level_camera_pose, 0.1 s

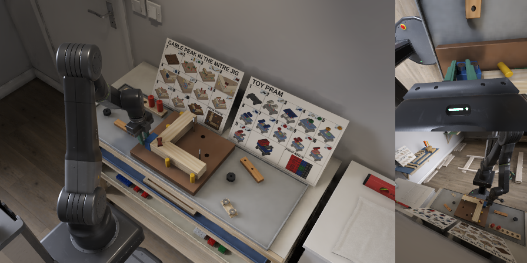R -222 1155 958, 9 99 -6, 59 0 81, 21. Base. Camera 1226, 0 75 66, 100 0 0
R444789489509599494559500581021 B500500500

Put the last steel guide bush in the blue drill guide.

R444788490509599494559500581031
